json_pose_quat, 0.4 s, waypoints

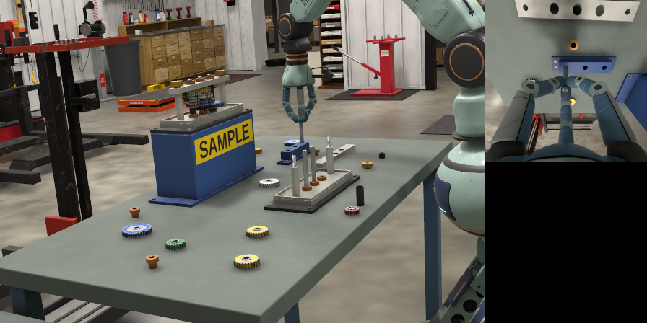R 379 -349 104, 0 1 -100, 80 59 0, 4, tips 0 -11 146, 8 4 146, -10 5 146. Base. Camera 314 1521 438, 12 -96 -23, -99 -11 -8
{"arm": {"position": [0.379, -0.349, 0.104], "rotation": [0.001, -0.450, -0.893, -0.003], "gripper": 0.004, "thumb": [0.000, -0.011, 0.146], "index": [0.008, 0.004, 0.146], "middle": [-0.010, 0.005, 0.146]}, "base": [0.000, 0.000, 0.000]}

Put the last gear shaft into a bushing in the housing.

{"arm": {"position": [0.377, -0.339, 0.143], "gripper": 0.000, "thumb": [0.000, 0.000, 0.140], "index": [-0.006, -0.004, 0.136], "middle": [0.006, -0.003, 0.137]}}
